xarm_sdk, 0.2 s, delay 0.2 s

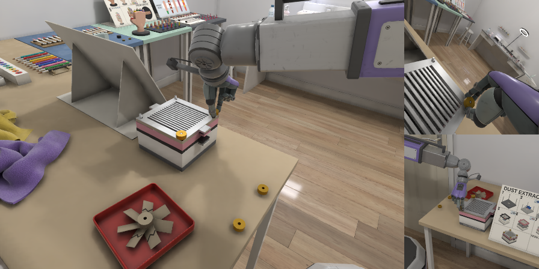R 659 -14 876, 0 -1 -100, 16 -99 0, 15, tips 9 32 121, 24 61 123, 7 63 123, -8 28 65, -17 31 56. Base. Camera 391 517 1216, 40 -71 -58, -85 -52 5
arm.set_servo_cartesian([658.5, -14.3, 876.1, 179.7, 0.2, 9.2])
arm.set_gripper_position(138)
arm.move_thumb(9.0, 31.9, 121.1)
arm.move_index(24.5, 60.7, 122.5)
arm.move_middle(6.5, 63.3, 123.0)
arm.move_ring(-7.7, 28.5, 64.5)
arm.move_little(-16.7, 30.6, 56.4)
base.move(0.0, 0.0, 0.0)

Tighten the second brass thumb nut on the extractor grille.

arm.set_servo_cartesian([657.3, -14.0, 877.6, 180.1, 0.1, 28.0])
arm.set_gripper_position(157)
arm.move_thumb(7.9, 30.7, 121.2)
arm.move_index(24.5, 61.7, 122.5)
arm.move_middle(6.5, 64.3, 123.0)
arm.move_ring(-7.7, 28.5, 65.5)
arm.move_little(-16.3, 30.5, 57.8)
base.move(-0.1, -0.1, 0.0)
